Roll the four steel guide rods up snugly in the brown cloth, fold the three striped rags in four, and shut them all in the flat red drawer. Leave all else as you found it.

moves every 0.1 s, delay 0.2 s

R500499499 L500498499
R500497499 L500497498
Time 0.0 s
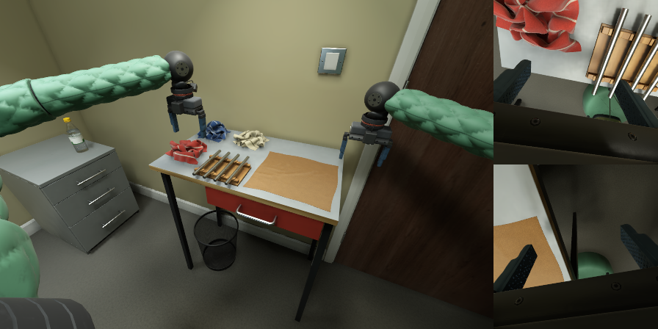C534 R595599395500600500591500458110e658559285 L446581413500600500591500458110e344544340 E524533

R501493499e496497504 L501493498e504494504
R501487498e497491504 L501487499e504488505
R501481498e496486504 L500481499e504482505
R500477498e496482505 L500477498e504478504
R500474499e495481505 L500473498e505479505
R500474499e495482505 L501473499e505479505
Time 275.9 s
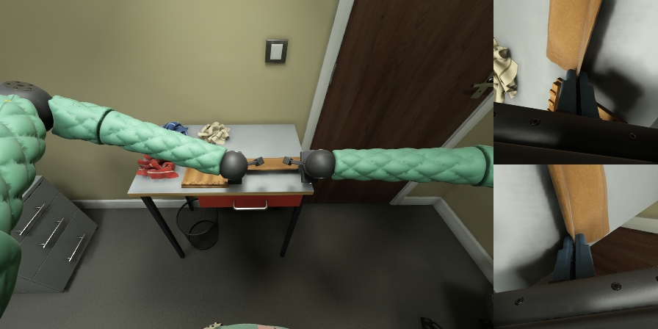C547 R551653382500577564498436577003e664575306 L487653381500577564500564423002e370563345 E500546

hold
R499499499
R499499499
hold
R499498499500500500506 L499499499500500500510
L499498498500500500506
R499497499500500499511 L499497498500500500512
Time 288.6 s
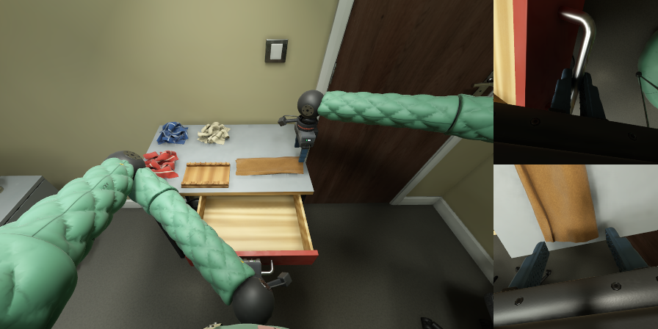C547 R549642392500600500498500600075e652561322 L500676293500587550501550413012e405614345 E500546

hold
hold
L499499499500500500500
hold
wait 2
L499499498500501501510
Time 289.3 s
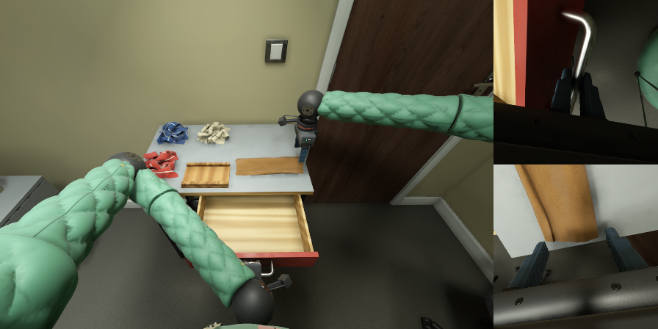C547 R549642392500600500498500600075e651561323 L500676293500587550501550413012e405615345 E500546

L499499498500502502516
hold
L500499498500502501500
hold
hold
hold
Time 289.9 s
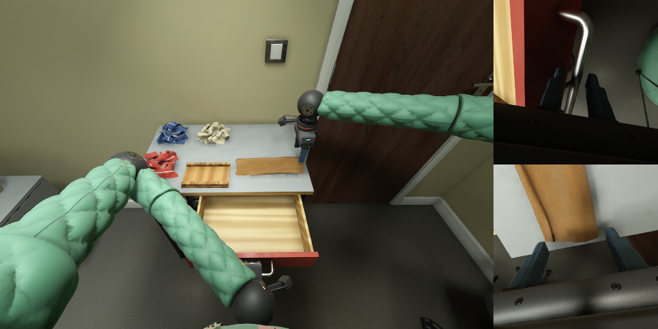C547 R549642392500600500498500600075e651561323 L500676292500587550498550413028e406614345 E500546

hold
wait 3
L499484491500499499500
L500473486500498499500
L500481489
hold
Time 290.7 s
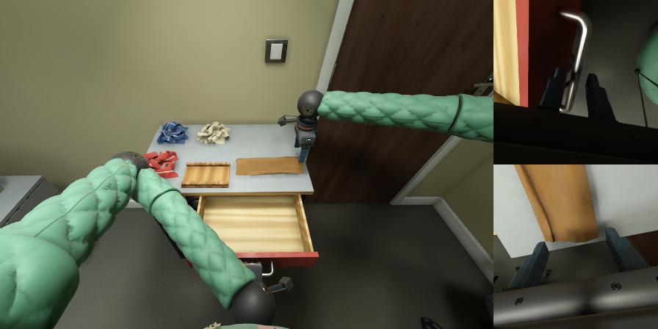C547 R549642392500600500498500600075e652561323 L500670289500587550499550413028e408615345 E500546

L499498499
hold
hold
hold
hold
R499499499e497501503 L499496499e497491502
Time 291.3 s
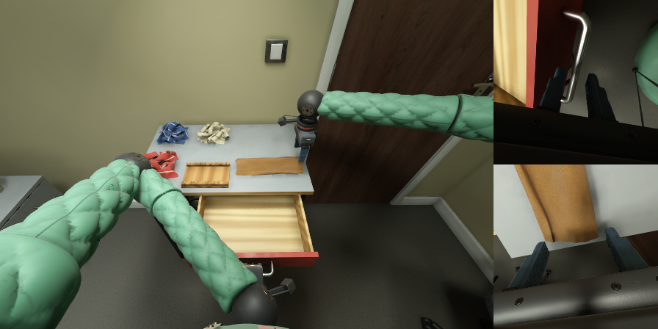C547 R549642392500600500498500600075e651561323 L500669288500587550499550413028e409616345 E500546

Re496499503 L499492499e497487502
R499499499e496497504 L500488499e496485501
Re495496504 L500487498e495484500
Re495494504 L499484499e495481501
Re495492504 L499481499e495478501
Re495492504 L499480499e495477501
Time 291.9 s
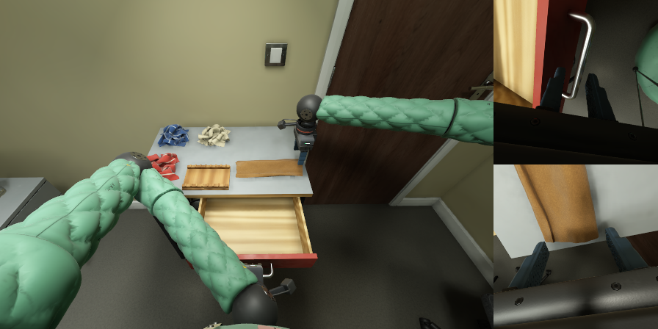C547 R549647392500600500498500600075e651563323 L500669288500587550499550413028e409614345 E500546

Re494491504 L499479499e495476501
Re494492504 L499479499e495477501
Re494492504 L500479499e495477501
Re494492504 L500480499e495477501
Re494493504 L499481499e495478501
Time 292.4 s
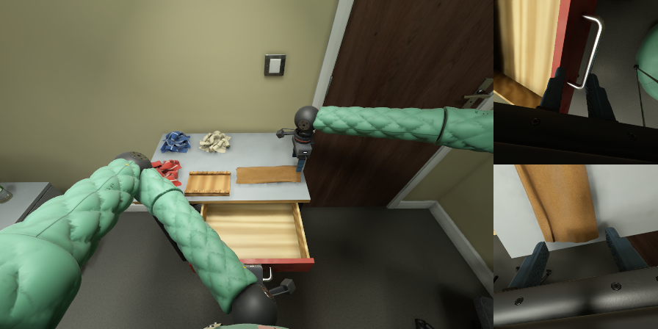C547 R549657392500600500498500600075e649568324 L500668288500587550499550413028e409614345 E500546

R499498499e494494504 L499484499e495481501
Re495496503 L499487499e495484501
R499497499e495498503 L499490499e495487501
Re496500503 L499494499e495491501
Le495494501
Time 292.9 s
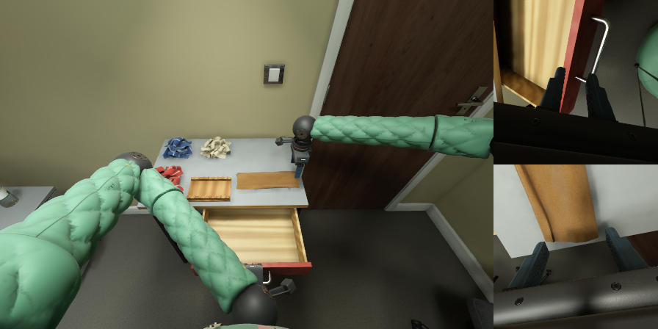C547 R549666392500600500498500600075e648572324 L500669288500587550499550413028e409615345 E500546

hold
hold
L498497518494500500507
L496496537489500499512
L494496542488499499500e447461501
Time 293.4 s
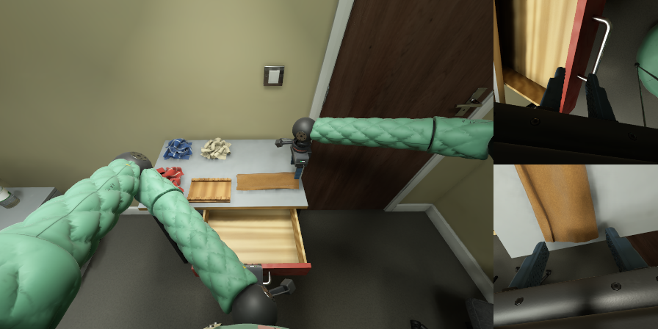C547 R549667392500600500498500600075e648572324 L500669291500588547499547412028e405613345 E500546

L494497538489500500507e458466500
L496496535491500500500e465471499
L497496534491500499505e469475496
R500498499 L497496534491500499500
L496497535491500500506
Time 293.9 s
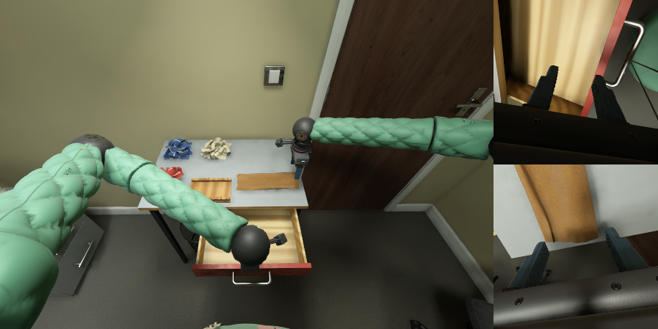C547 R549667392500600500498500600075e649572324 L498668312500596529500529404050e385597345 E500546

L494497538491500500500
L494497541491500499507
L493498541491500499500
L493498541491500500507e488485498
L494498541491500500500e493486500
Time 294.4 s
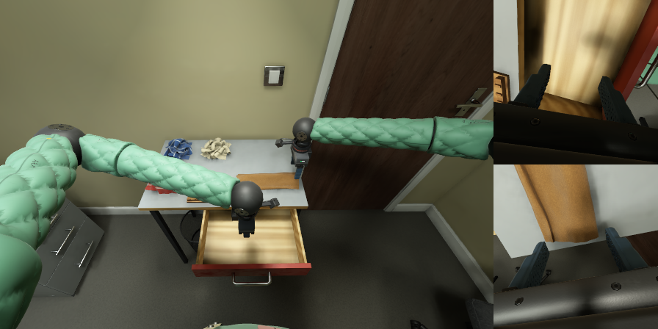C547 R549667392500600500498500600075e649572324 L496667333500599512500512401063e374588342 E500546

L494498542491500500500
R500499499 L493499543
R500500499 L493499544
R500501500 L492499546
R499501500 L492499545e503495503
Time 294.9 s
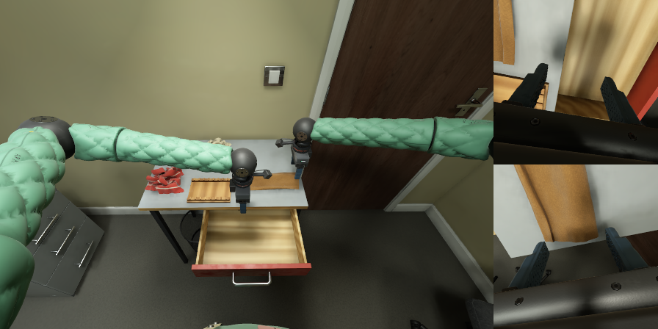C547 R550667392500600500498500600075e649573323 L493667356500600500500500400070e371582342 E500546

R499501500 L493499546e507495505
R500501500500501500495 L494500544e508498505
R501504501 L494504545e510502505
R502507501500500500500 L494508546e513504506
R501509501 L495512533500500500500
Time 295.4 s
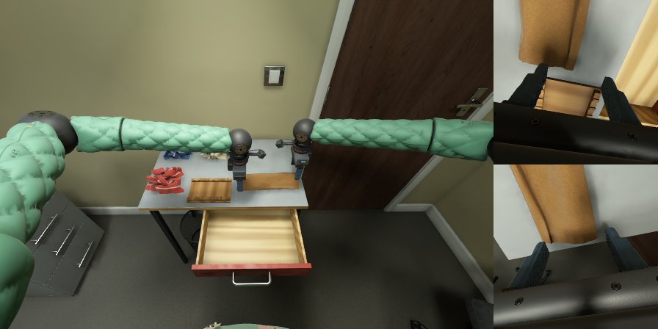C547 R550669392500600500499500600071e649573323 L490668381500600500500500400070e373580344 E500546

R500508501 L497512518
L499507507
R500500499
L499499498
hold
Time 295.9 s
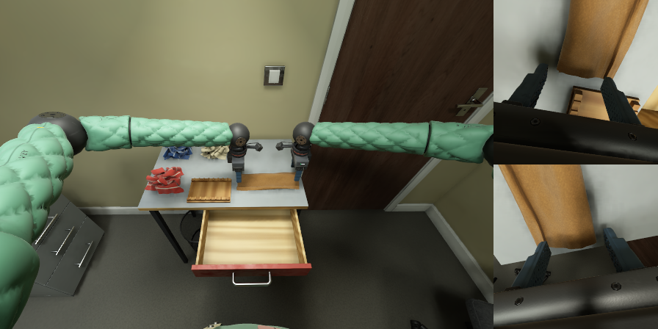C547 R551673393500600500499500600070e648575323 L489673391500600499500499400070e376582345 E500546

hold
hold
R499507500500500500494 L501507500500500500494
R499514501 L502514501
R499514500 L501514501
R499508500 L500508501501500499500
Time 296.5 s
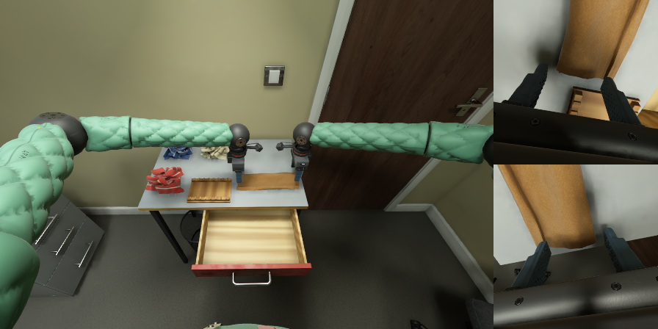C547 R551675393500600500499500600067e647577324 L489675392500600500500500400070e378584345 E500546

R499506499 L499506499
R499506498 L499506498
hold
hold
hold
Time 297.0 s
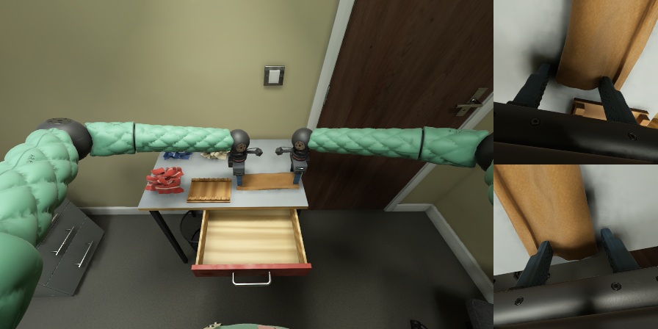C547 R551680394500600500499500600064e647579324 L489680392501600500500500400064e378586344 E500546

hold
L499499499
hold
hold
R499497499
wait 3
R499499498
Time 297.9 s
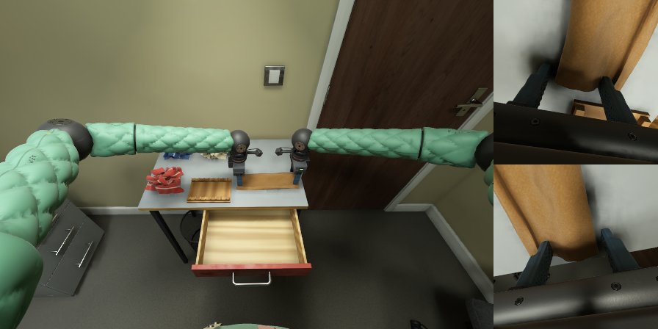C547 R551680394500600500499500600064e647579324 L489681392501600500500500400064e378586344 E500546

R499500498 L499499499
R499500499 L499500499
R499500500 L500501499
R499500499
R499500499 L499500499
R500500499
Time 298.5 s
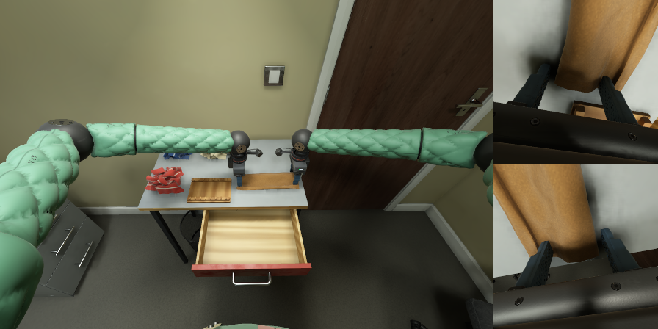C547 R551681394500600500499500600064e646580324 L489681392501600500500500400064e378587345 E500546

hold
R499500499
hold
R499500499500500500493 L499500499500500500493
hold
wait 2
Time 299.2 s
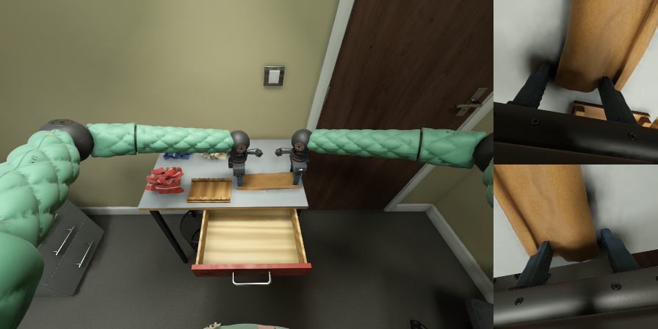C547 R551681394500600499499501600057e646580324 L489681392501600499500499400058e378587345 E500546

R499500499501500500492 L499500499501500500492
hold
hold
hold
R499500499500500500490 L500500500501500500490
R499499499500500500490 L500500500501500500490
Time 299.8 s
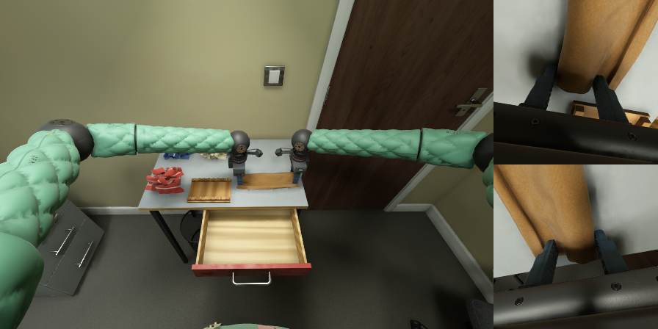C547 R551681394500600500499500600049e646580324 L489681392500600500500500400049e378587345 E500546

R499500499501500500503
L499500499
R499500499500500500490 L499500499500500500494
R499499499500500500490
R499499499501500500490
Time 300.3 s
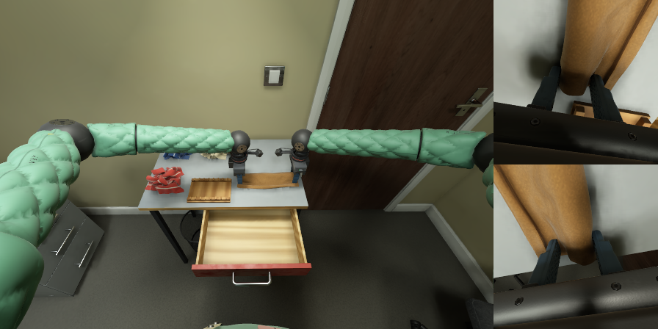C547 R551681394500600500499500600042e646580324 L490681392500600500500500400039e379587345 E500546

R499500499
hold
hold
R499500499500500500493 L499500499501500500492
hold
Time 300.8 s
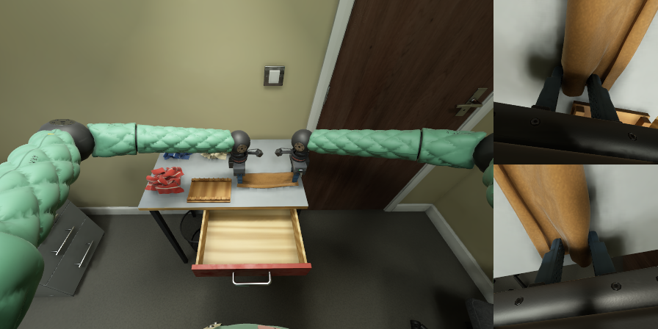C547 R551681394500600500499500600032e646580324 L490681392500600499500499400034e379587345 E500546

hold
hold
hold
hold
R499499499500500499493 L500500499500500500492
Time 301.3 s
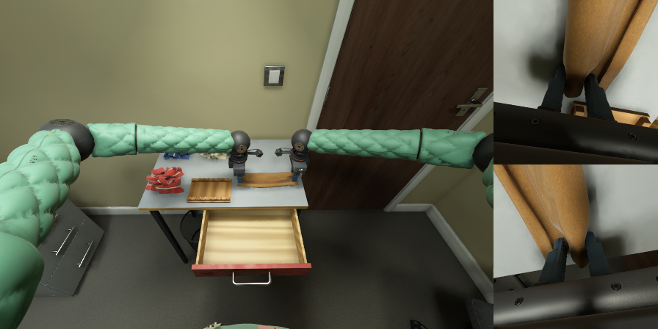C547 R551681394500600499499501600025e646580324 L490681392500600500500500400026e379587345 E500546

hold
R499500499501500500500
hold
hold
R499500499
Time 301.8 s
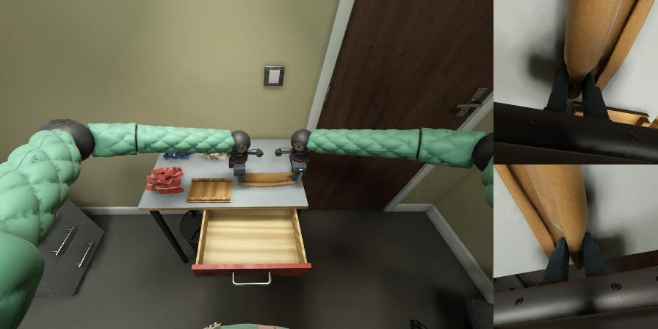C547 R551681394500600500499500600018e646580324 L490681392500600500499500400018e379587345 E500546

R499500499500500500492 L499500500501500500493
hold
L499500499
hold
R499500499500500500495 L499500499500500500495
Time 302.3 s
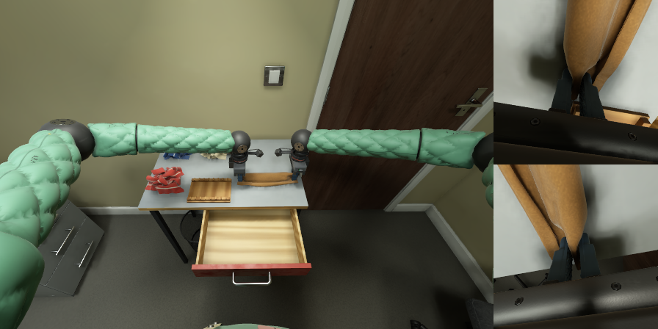C547 R550681394500600500499500600011e646580324 L490681392500600500499500400011e379587345 E500546

R499500499500500500495 L499500499500500500495
hold
hold
hold
L499500499500500500490
R500499499
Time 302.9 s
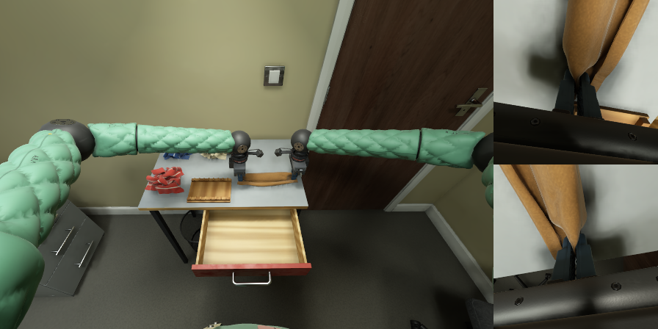C547 R550681394500600499499501600004e646580324 L490681392500600500499500400006e379587345 E500546

hold
R500500499
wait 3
L498501500
hold
L499500499
L499500499501499500500
hold
hold
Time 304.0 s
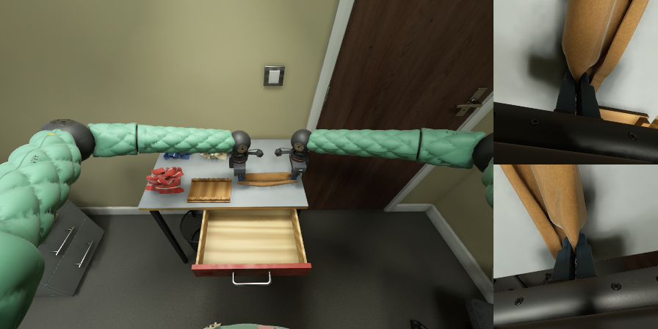C547 R550681394500600499499501600004e646580324 L490681392500600500499500400004e379587345 E500546

hold
hold
hold
hold
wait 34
R500499499 L498499500
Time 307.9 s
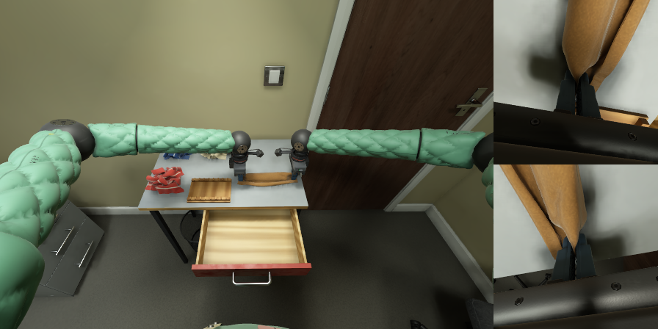C547 R550681393500600499499501600004e646580324 L490681392500600500500500400004e379587345 E500546

R499498499 L498498500
R499497499501500499500 L499496500
R499495499 L499495499500501500500
R500493499 L498493499
R500491499 L498491499
R500490499 L499490499
R499490499 L499491499
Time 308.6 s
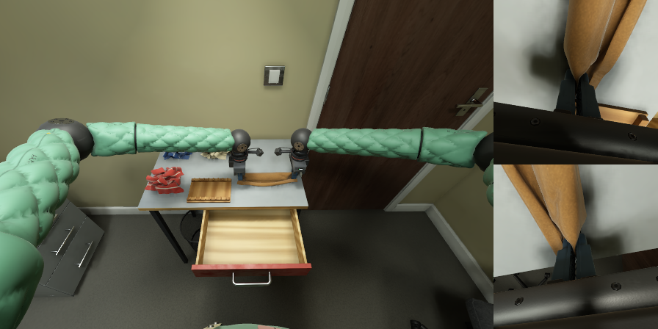C547 R550679393500600500499500600004e646579324 L490679392500600500499500400004e378586345 E500546

R499491499 L499491499
R500491499 L499490499
R500493498
hold
R499497499
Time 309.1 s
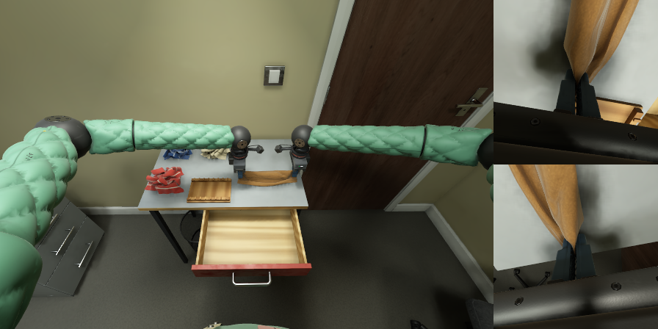C547 R550675393501600500499500600004e647578323 L490675392500600500499500400004e378584345 E500546

hold
hold
hold
R500492499 L498492499
R500487498 L498487499
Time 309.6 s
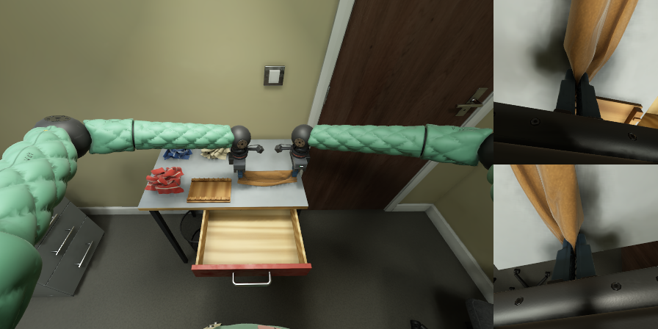C547 R550675393501600500499500600004e647578323 L490675392500600500499500400004e378584345 E500546

R500484498 L499484499
R500484499 L499484498
R500484499 L498485499
R500485499 L498485499
R499485499e497495504 L498485499e503494503
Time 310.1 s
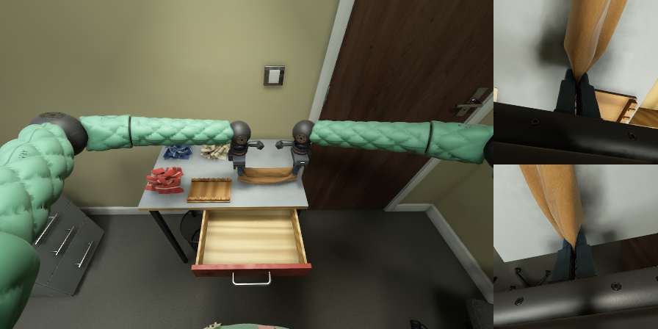C547 R550669393501600500499500600004e649575323 L490669392500600500499500400004e376581345 E500546

R499486498e497495504 L498486499
R499490498e496498504 L498490499
hold
hold
hold
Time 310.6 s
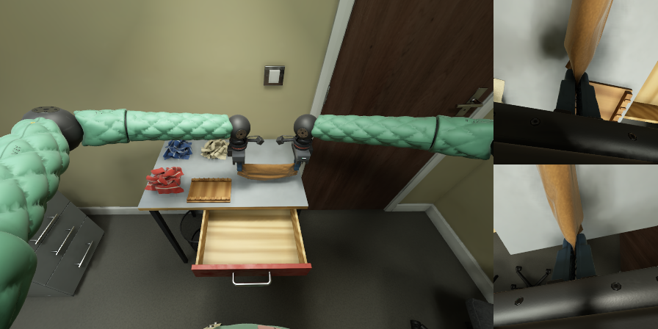C547 R550664393500600500499500600004e649572323 L489664392500600500499500400004e375578345 E500546

hold
hold
hold
hold
hold
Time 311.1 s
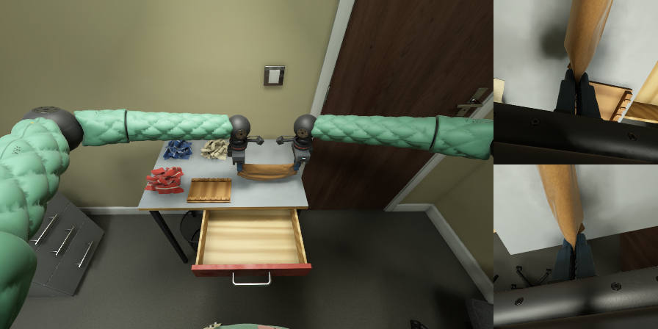C547 R550664393500600500499500600004e649572322 L489664392500600500499500400004e375578345 E500546

hold
hold
hold
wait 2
R500496496 L499496496
R499495492 L499495493
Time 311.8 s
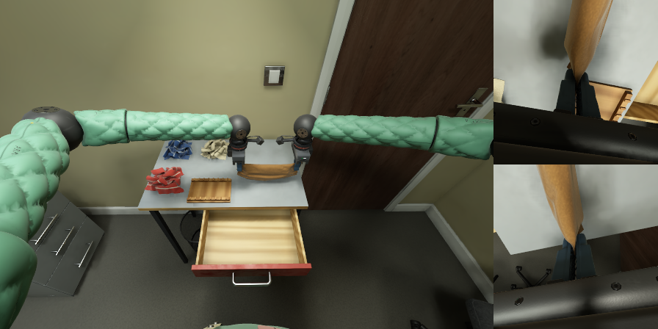C547 R550664393500600500499500600004e649572322 L489664392500600500499500400004e375578345 E500546

R499494491 L499494491
R499494489 L498495490
R499494483 L498495484
R498495476 L498495476
R498495472 L497495473
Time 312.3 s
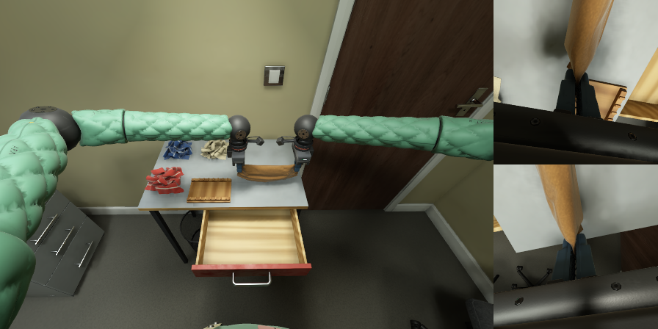C547 R550663389500600500499500600004e651572320 L489663388500600500499500400004e373578344 E500546

R497495471e504500496 L496495471
R496496469e504500496 L494496469
R494497466e505502495 L493497466
R492498464e503505496 L492498464
R492499464e502504497 L491499464
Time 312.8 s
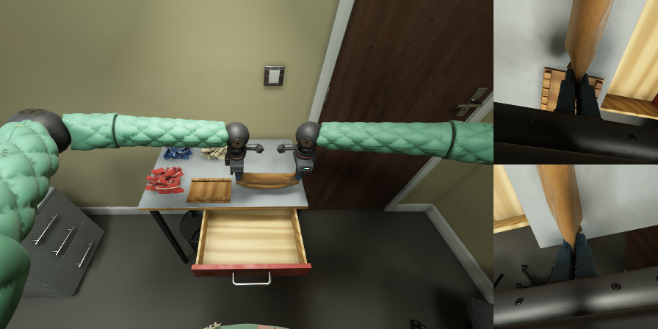C547 R548661374501600501499499600004e656571316 L488661373500600500499500400004e368578341 E500546

R489501464 L488501464
R485503464 L484503464e484503489
R483504464 L482504464e483503488
R483506463 L482505464e482505487
R485509468 L484509469e486508488
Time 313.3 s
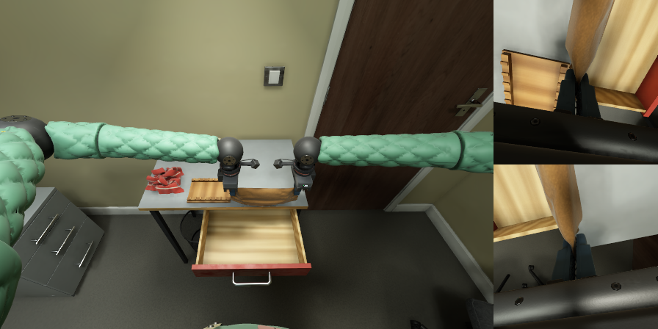C547 R542663356501600501499499600004e656574315 L482663355500600500499500400004e359579335 E500546

R486512473 L485513473e488509489
R486514475 L486514475e489509489
R487515475 L486515476e489509489
R489517479 L488518479
R492521483 L491520483
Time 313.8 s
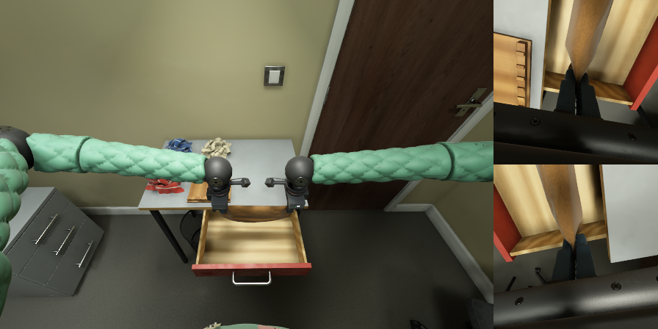C547 R535669341501600500499500600004e653581318 L474669341500600500499500400004e352583329 E500546

R494522485 L493521485
R495522485 L494522485
R497521486 L496522486
R498520487e495511501 L498520488
R499520487 L499519488
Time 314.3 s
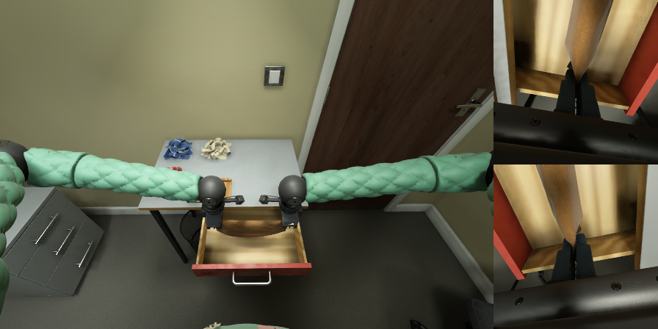C547 R531681333501600500499500600004e650589318 L470681332500600500499500400004e350590325 E500546

R500519487 L499519487
R500516486 L499516486
R500512486 L499512486
R500512485 L499511486e502507499
R501511485 L500511486e503507500
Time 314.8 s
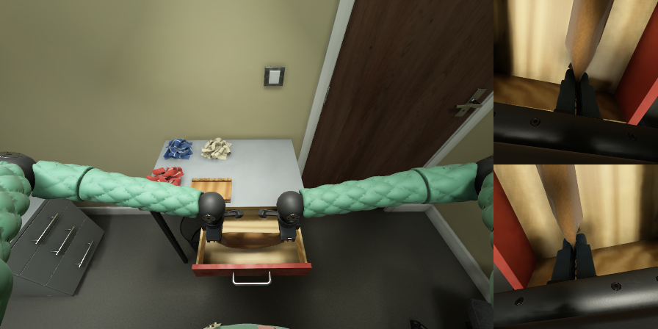C547 R531691327501600500498500600004e649595317 L470691326500600500499500400004e351597323 E500546

R501509486 L500509486e502507499
R501507486 L500506486e501506498
R500505487 L499505487
R500504488 L499505488
R500502492 L499503492
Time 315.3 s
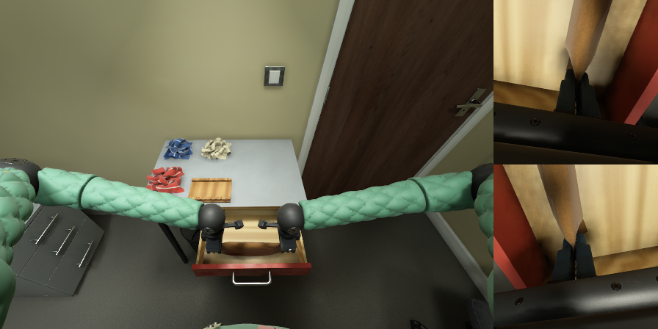C547 R531697320501600500499500600004e648599316 L470696320500600500499500400004e351601322 E500546

R500500496
hold
hold
hold
hold
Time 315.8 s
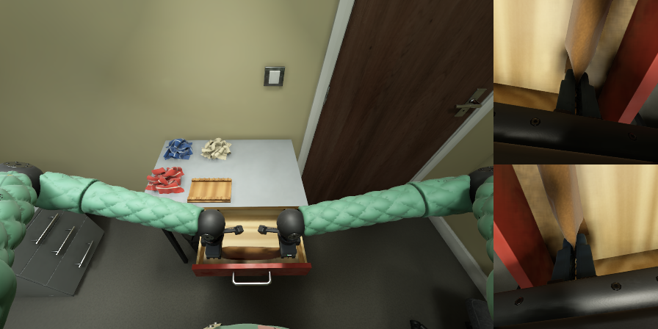C547 R531698318501600500499500600004e648600315 L470698317500600500499500400004e351602322 E500546

R501499497499500500500 L500498497499500500500
R501500494495500500500 L500500495495500500500
R500501492491500500500 L499501493491500500500
R500501492489500500500 L499502492490500500500
R500501492489500500500 L499501491490500500500
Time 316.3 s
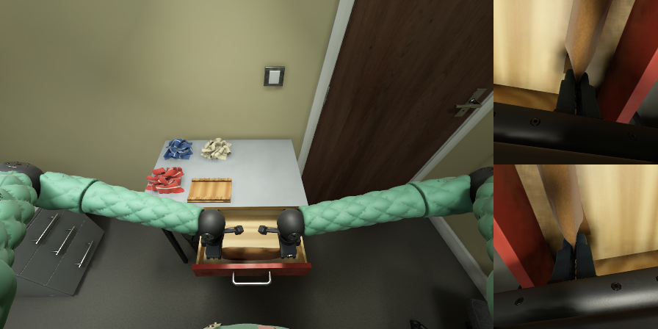C547 R531698317500600496498504600004e648600316 L470698316500600495499495400004e352602322 E500546

R500501492489500500500 L499502491489500500500
R500502492489500500500e495499506 L500502492488500500500
R500503492488500500500e494499507 L500502493488500500500
R500503493488500500500 L500502494488500500500
R500502495488500500500 L500502495488500500500
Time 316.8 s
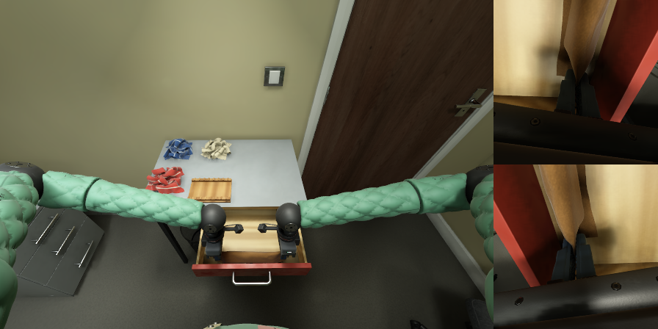C547 R531700313500597476498524597004e647600317 L470700312500597475499475403004e353602322 E500546

R500502497488500500500 L500502497488500500500e507501505
R500501498488500500500 L500502499488500500500
R500502499488500500500 L500502499488500500500
R501502500489500500500 L499502500489500500500
R501501501491500499500 L499501502491500500500
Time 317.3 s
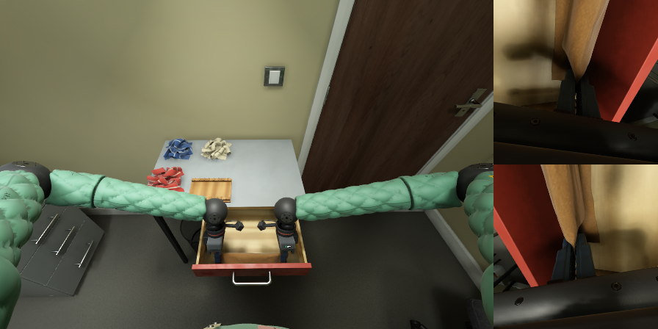C547 R531702312500589455498545589004e644602319 L470702311500589455499455411004e355604324 E500546

R500501502493500499500 L499500502492500500500
R500501502493500500500 L500500502493500500500
R500500501494500500500 L500500502494500500500
R500499501496500500500
hold
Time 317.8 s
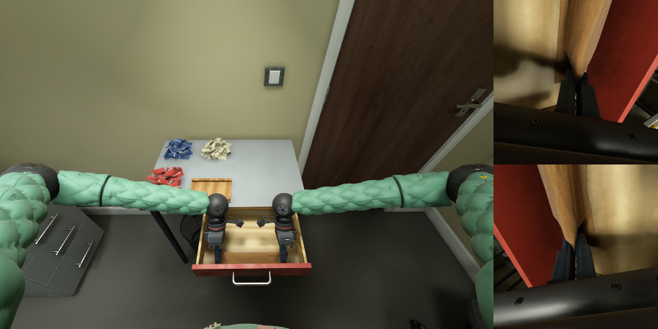C547 R531704313500581442499558581004e641604320 L470703312500581442499442419004e357606324 E500546

hold
hold
hold
hold
R501500499
hold
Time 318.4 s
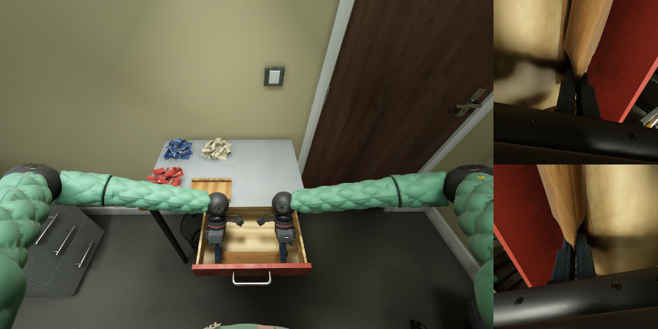C547 R531704313500580440499560580004e641604320 L470703312500580440499440420004e357606324 E500546

R501499499
hold
hold
R500497500500500500505 L500498500499500500510
R500496501500500500512 L501497500499500500512
R500495501 L501497500
